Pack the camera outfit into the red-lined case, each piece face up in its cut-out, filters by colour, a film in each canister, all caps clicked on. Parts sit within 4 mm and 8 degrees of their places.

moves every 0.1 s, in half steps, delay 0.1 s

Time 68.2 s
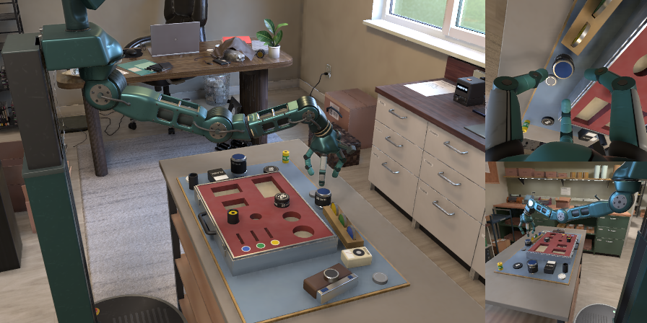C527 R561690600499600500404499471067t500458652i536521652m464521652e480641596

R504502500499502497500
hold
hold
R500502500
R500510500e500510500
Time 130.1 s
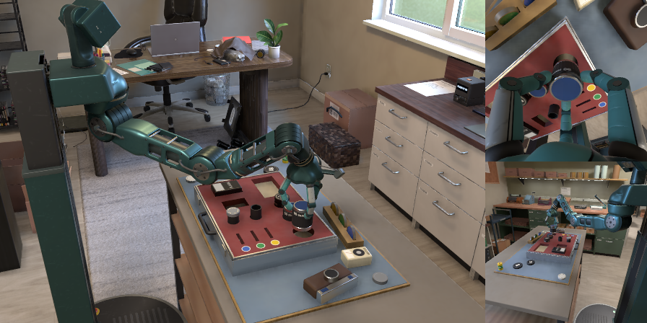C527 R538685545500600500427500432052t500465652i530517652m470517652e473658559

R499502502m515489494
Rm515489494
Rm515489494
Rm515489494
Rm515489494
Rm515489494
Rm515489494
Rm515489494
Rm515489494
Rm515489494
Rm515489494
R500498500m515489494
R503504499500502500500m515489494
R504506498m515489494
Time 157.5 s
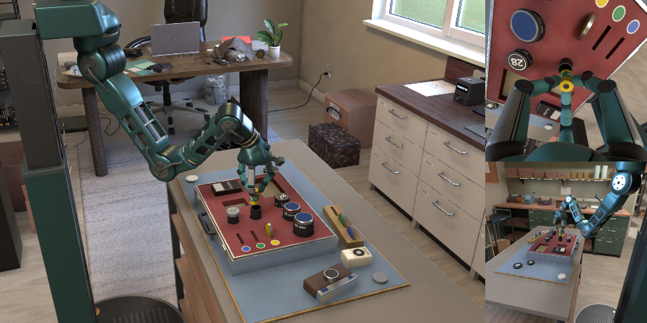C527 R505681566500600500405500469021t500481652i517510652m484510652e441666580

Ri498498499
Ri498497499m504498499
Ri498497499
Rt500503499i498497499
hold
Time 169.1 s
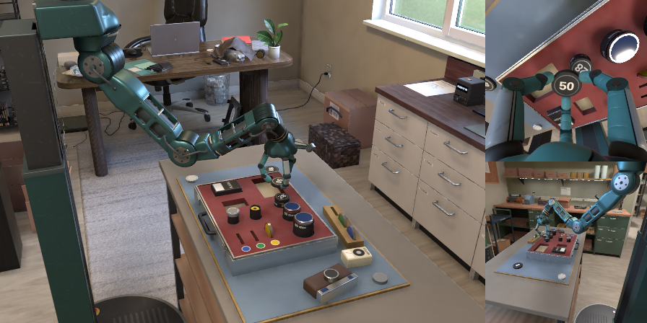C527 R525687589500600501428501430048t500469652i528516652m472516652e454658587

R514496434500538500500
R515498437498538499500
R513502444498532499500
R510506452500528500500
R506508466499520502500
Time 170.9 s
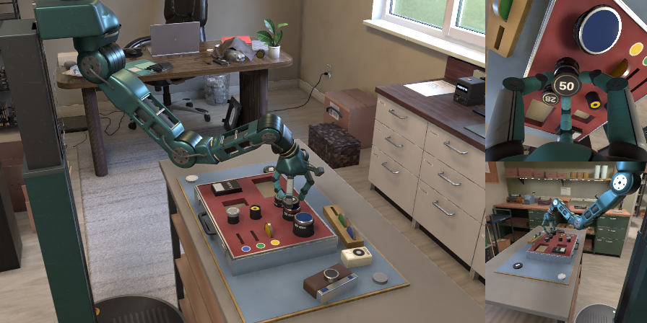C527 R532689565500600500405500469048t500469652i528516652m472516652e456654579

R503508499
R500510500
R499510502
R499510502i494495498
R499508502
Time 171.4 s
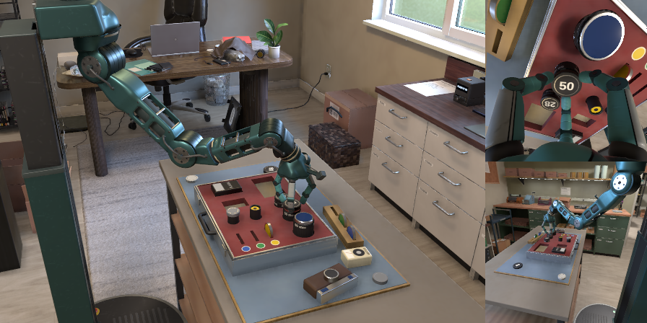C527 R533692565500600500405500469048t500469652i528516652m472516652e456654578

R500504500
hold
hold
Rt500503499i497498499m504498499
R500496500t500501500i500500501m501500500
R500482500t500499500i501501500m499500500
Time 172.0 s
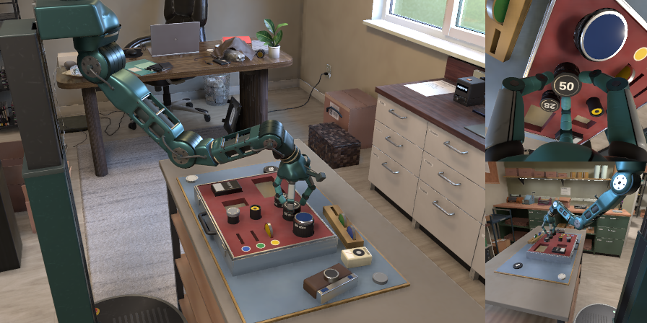C527 R533693565500600500405500469048t500468652i528516652m471517652e456655579

R500472500t500498500i501501500m498501500
R500480500t500497500i502501500m498501500
Rt500497500i502501500m498501500
R499498502502502501500t500496500i502501500m498501500
Ri502501500m498501500
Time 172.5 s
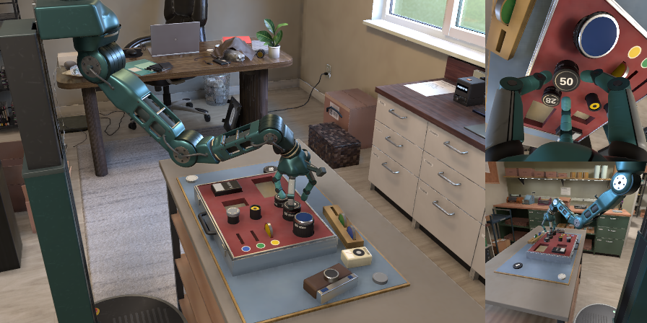C527 R533689565500600500405500469054t500465652i531518652m469518652e457654578

R500500500500500500500
hold
Rt500502500i498499500m503499500
R500502500t500505500i496498500m504498500
R500504500m504498500
Rt500505500i496498500m504498500
Rt500504500i496498500m504498500
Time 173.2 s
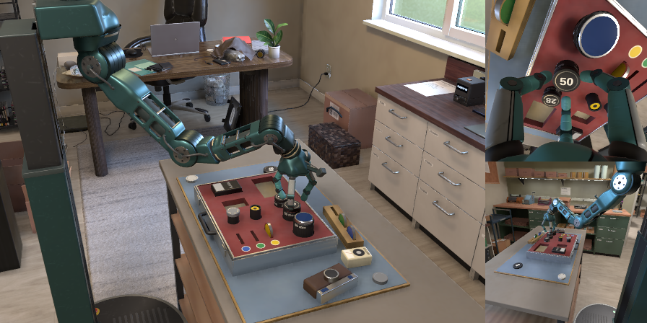C527 R533689565500600501405500469050t500467652i529517652m471517652e457654578

Rt500504500i496498500m504498500
Rt500504500i496498500m504498500
Rt500504500i496498500m504498500
R499502502t500504500i496498500m504498500
Rt500504500i496498500m504498500
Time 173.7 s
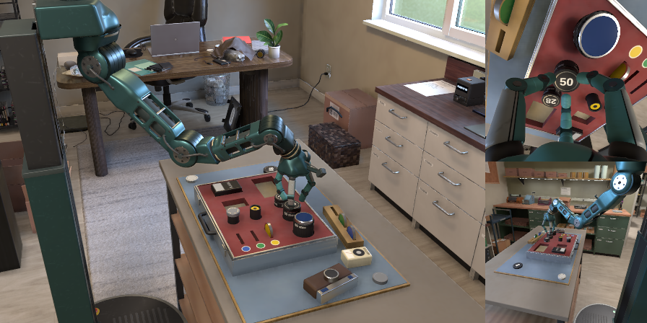C527 R533689565500600501405500469038t500473652i524514652m476514652e457654578

Rt500504500i496498500m504498500
Rt500504500i496498500m504498500
Rt500504500i496498500m504498500
Rt500504500i496498500m504497500
Rt500504500i496498500m504497500
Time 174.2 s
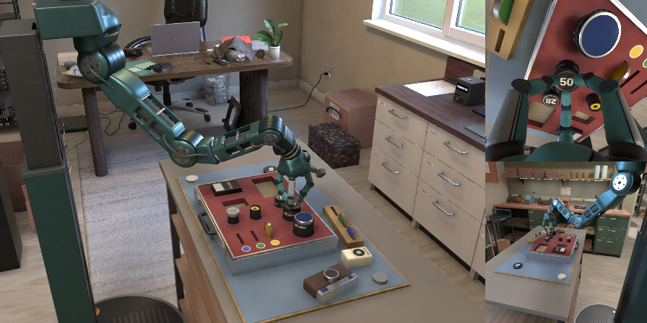C527 R533690565500600501405500469027t500479652i519511652m481511652e457654578

R500502500t500504500i496497500m504497500
Rt500504500i496497500m505497500
Rt500504500i496497500m505497500
Rt500504500i495497500m505497500
Rt500504500i495497500m505497500
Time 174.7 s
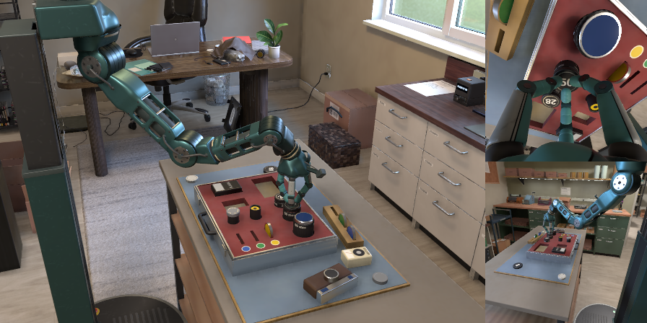C527 R533690565500600501405500469013t500485652i513508653m487507653e457654578

R500502500t500504500i495497500m505497500
R500506500t500504501i495497500m505497500
R500512500t500504500i495497499m505497499
R500518500t500505500
R499526502t500504498i495497497m505497497
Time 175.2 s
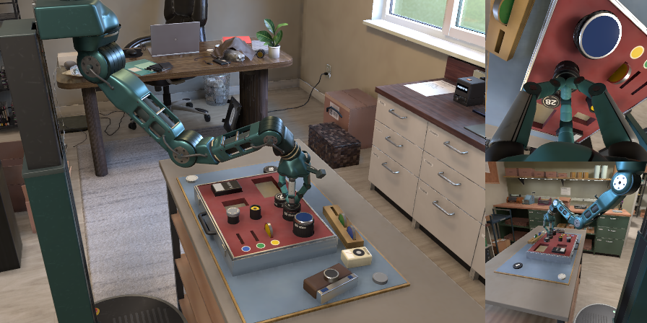C527 R533690565501600501405501469001t500490653i507504653m493504653e456654578

R499532502t500506497i492495495m509495495
R499538502t500516491i479488486m521488486
R500542500t500526482i468482472m532481472
R500544500t500530478i464479465m537479465
R500546500
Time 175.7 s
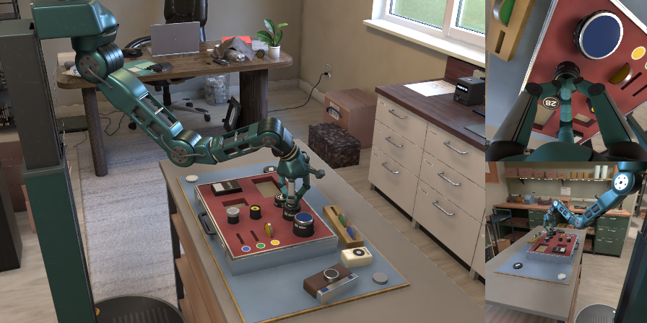C527 R533691565502600500405502469000t500493652i506503652m494503652e456654578

R500548500i465480466
hold
hold
R500538500t500523483i470482472m531482472
R500530500t500500495i492495491m508495491
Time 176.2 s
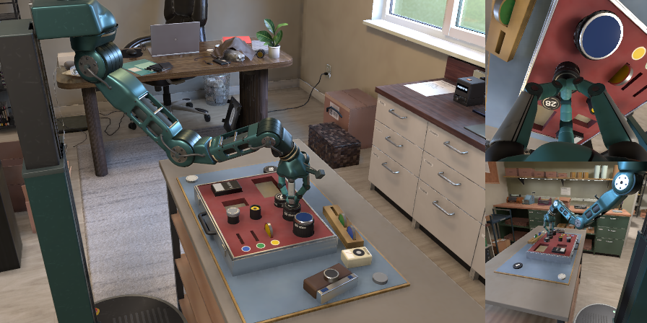C527 R533691565502600500405502469000t500494651i505503651m495503651e456654578

R500518500t500473501i521512501m479512501
R499504502t500467502i532519502m470517502
R497484505t500468504m469518504
R497472512500498500500t500473502i526515502m473516502
R496464533500494500500t500490500i513507500m487507500
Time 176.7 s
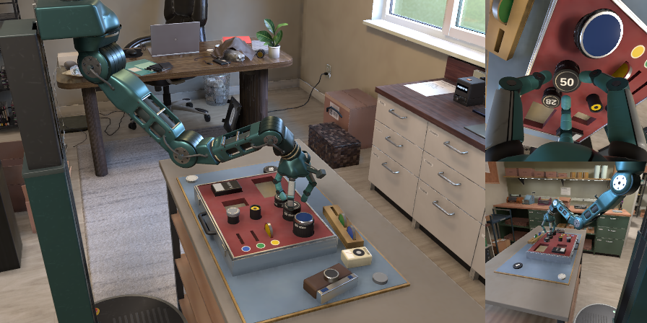C527 R533689566500600501405500469065t500459652i535520653m465520653e457654579

R494466557500492500500t500497500i504502500m496502500
R493482582500488500500i499499500m501499500
R490498601500486500500t500502500
R489510610500484500500
R489514610500484500500
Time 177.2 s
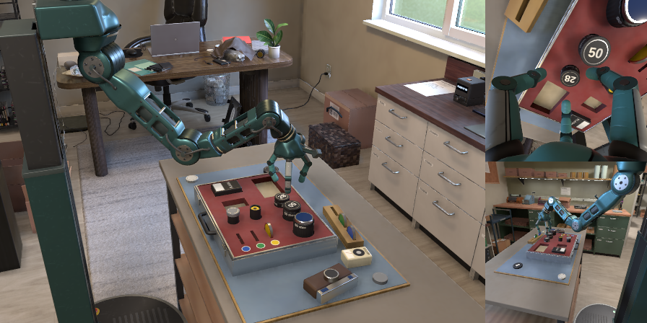C527 R531685585500600501409501460072t500456652i539522652m461522652e456656586

R489516610500484500500
R489518610502484501500
R489518610502482501500
R490518609500484500500
R490518609500484500500
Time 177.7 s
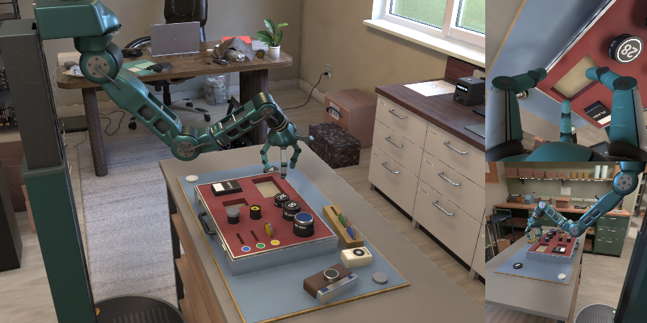C527 R528689615500600500416500445072t500456652i538522652m461522652e454659600

R489518610500484500500
R490516609501484498500
R489518608503484499500
R490526606502484501500
R491536600500486500500
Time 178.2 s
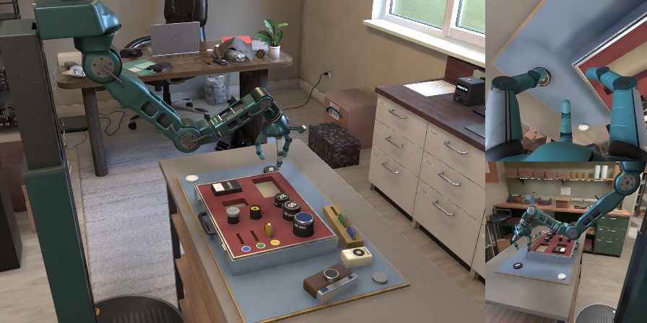C527 R525695648499600500426500432072t500456652i538522652m462522652e452658616

R492546579501488498500
R494550560501490498500
R497542536
R498530515
R501516503
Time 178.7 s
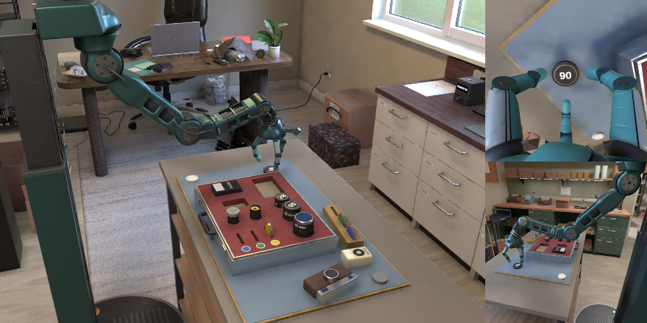C527 R523706662500600500431500428072t500456652i538522652m462522652e452656622

R500506500
hold
hold
hold
R500512500500498500500
R500524500
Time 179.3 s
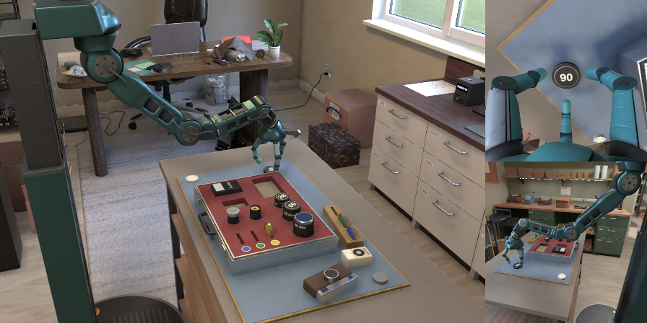C527 R523708662500600501431501427072t500456652i538522652m462522652e451657622

R500528500
R500524500
R500520500
R500516500
hold
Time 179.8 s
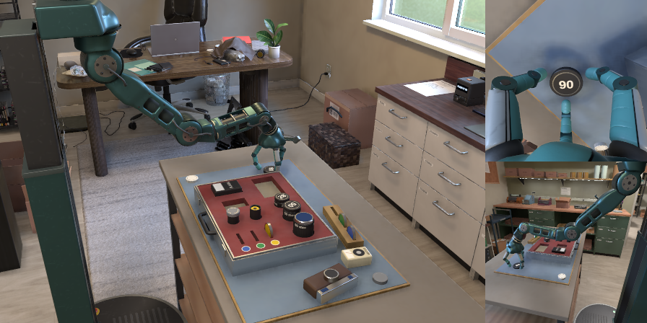C527 R523714662500600500432500427072t500456652i538522652m462522652e451657621

R500502500
hold
R500502500499500502500
Rm501499500
Ri499500500
hold
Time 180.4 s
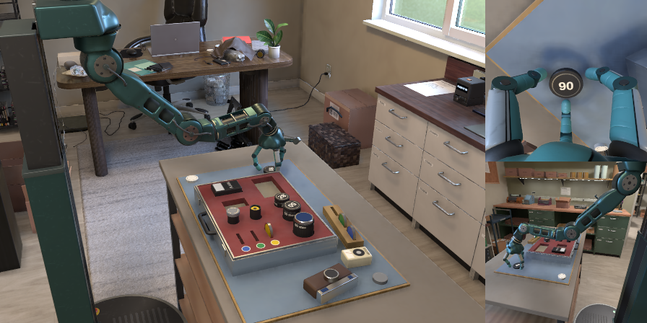C527 R524714662500600500432500427071t500456652i538522652m462522652e452656622

hold
Rt500505500i496498500m504497500
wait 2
Rt500505500i496498500m504497500
Ri496498500m504497500
Ri496498500
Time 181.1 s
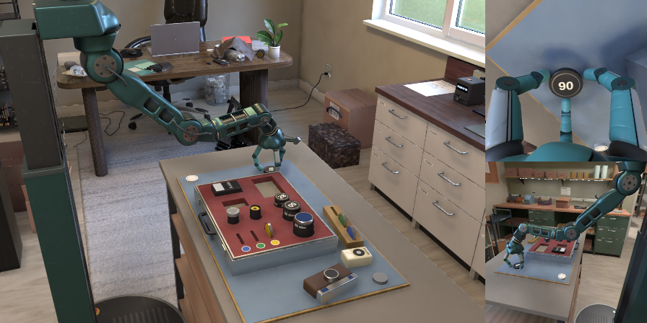C527 R523714662499600500432500427061t500463652i535520652m466519652e452656622

Ri498499500
Rt500505499i494497499m506496498
Rt500506499i493496498m508496498
hold
Rt500505499
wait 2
R501488498
R500470496
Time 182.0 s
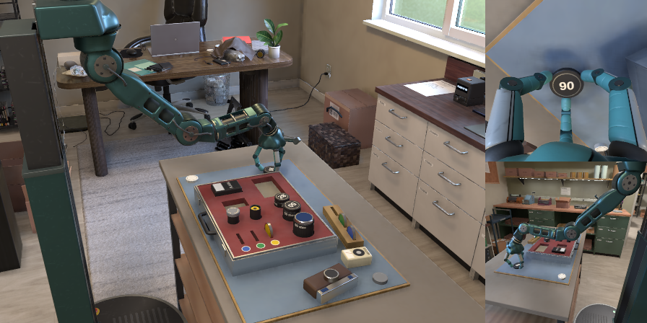C527 R523714662500600500432500427054t500466652i531518652m469518652e452657622

R502446485t500504499i495497499
R503430472500502500500m506497499
R506424452
R508430432500504500500
R511448416500506500500
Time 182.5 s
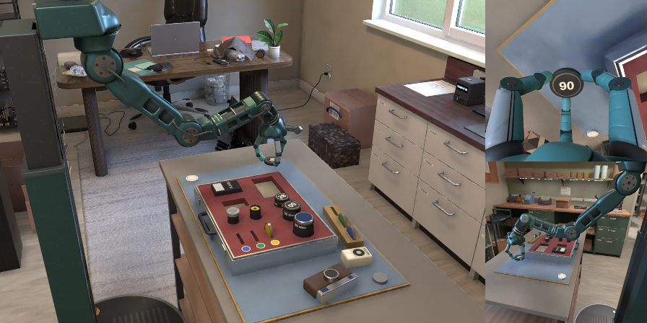C527 R524700656500600500431500428054t500466652i531518652m469518652e452657619

R512464402499506502500m505497499
R512478395499506502500i496498499
R512486395499506502500t500503499
R513490393499506502500
R513490393500506500500
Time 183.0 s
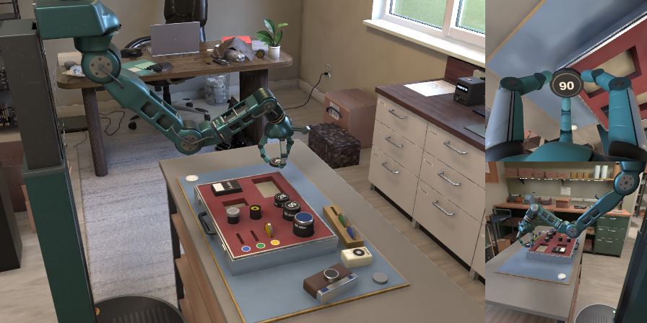C527 R527690630500600500427500432054t500466652i531518652m469518653e454658607

R513490393500506500500
R511490392500506500500t500504499i495497499
R513488393497506501500m506497498
R513488393497506501500
R513490393500506500500
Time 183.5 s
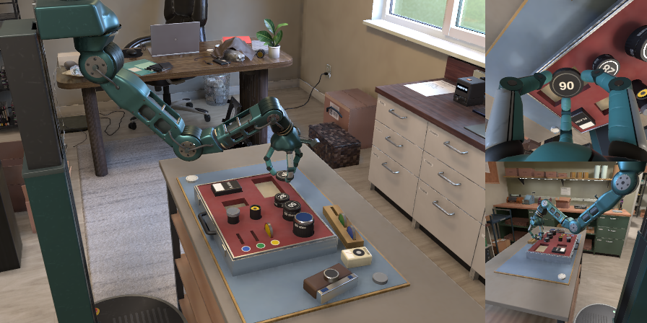C527 R531688600499600500423500436054t500466652i531518652m469518652e457656593

R511490392500508500500
R513490393500508500500
R513490393498506499500
R513492393498506499500
R511492397500506500500
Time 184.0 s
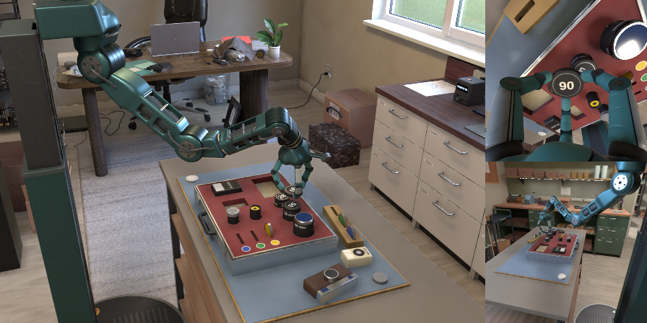C527 R534685571499600500419500441054t500466652i531518652m469518652e461649578

R510496406500506500500
R509500419
R506504443498504499500
R504504467
R501504487t500505499
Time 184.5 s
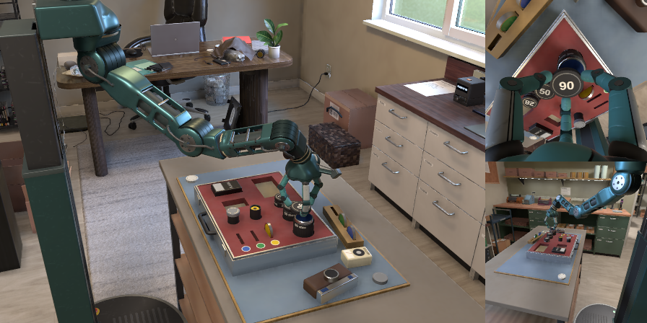C527 R537685548499600500417500445054t500466652i531518652m469518652e464639566

hold
hold
Rt500504499
Rm505497499
Rt500503499i496497499m505498499
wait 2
R504504498m505498499
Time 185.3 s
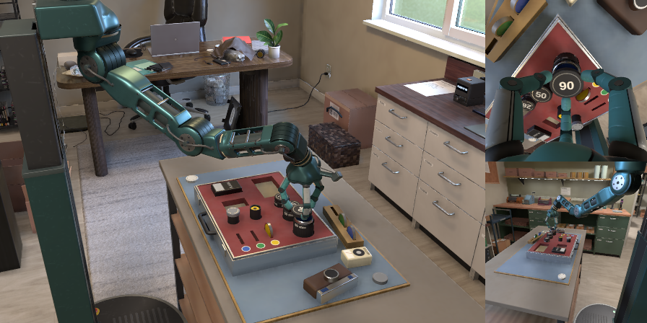C527 R537685546500600500416500445054t500466652i531518652m469518652e464638565

R508506498t500504499m505497499
R509508496i495497499m506497499
R508508498
R504508498
R503506499500500500500
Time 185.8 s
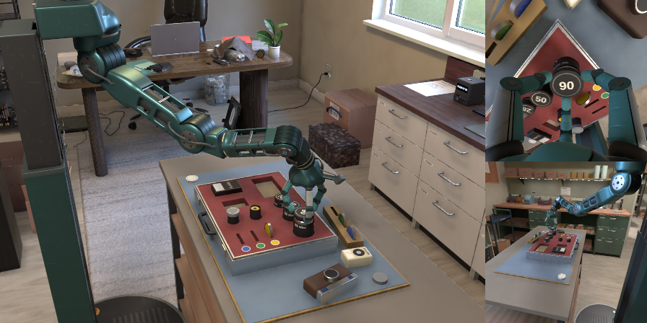C527 R539687545499600500416500445054t500466652i531518652m469518653e465636564

R500508500i496498499m505498498
R500510500t500503499
R499512502i497498499
R499508502i496498499m505498499
Rt500505499i494497499m506497499
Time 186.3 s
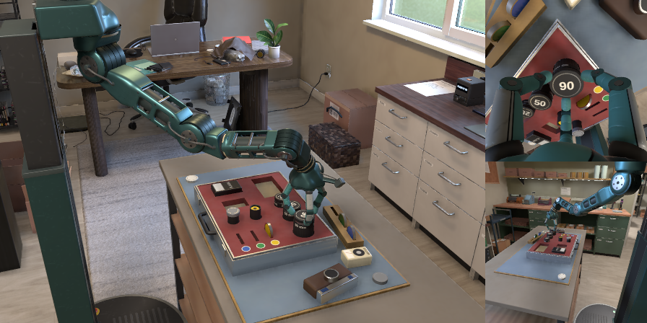C527 R539690545499600500416500445054t500465652i532518652m469518652e465636564

R500502500m507497499
hold
Rm507497498
Rt500504499i495497499m506497499
Ri496497499m505498499
Rt500502499i497498499m503499499
R500500500t500501500i499499500m501499500
R500496500t500499500i501500500m499500500
R500484500t500499500i501501500
R500472500t500498500i502501500m498501500
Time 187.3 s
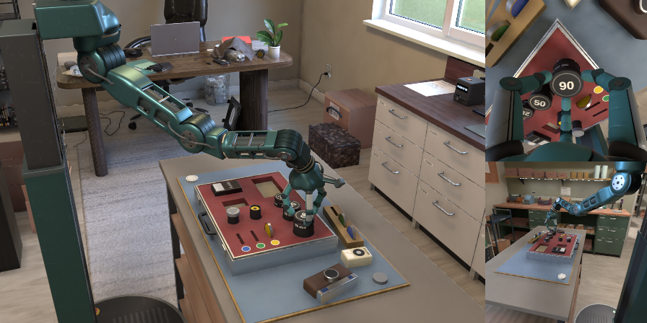C527 R539689545499600500416499445056t500465652i532519652m468518653e465636564

R500478500t500498500i502501500m498501500
Rt500496500i503502500m497502500
Rt500496500i502501500
hold
Rt500503500i497498500m503498500
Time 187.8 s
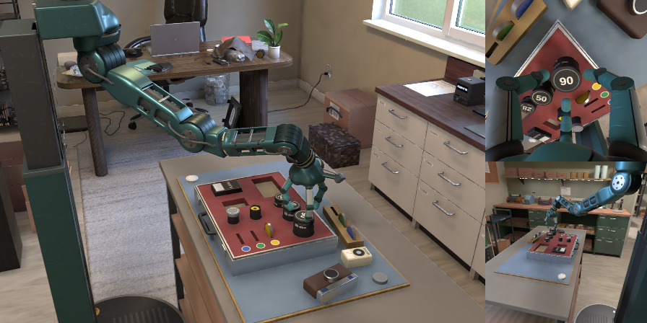C527 R539686545499600500416500445064t500460652i535520652m465520653e466635564

Rt500505500i496498500m505497500
R500502500i496498500
Rt500505500i496498500m505497500
Rt500505500i496498500m505497500
Ri496498500m505497500
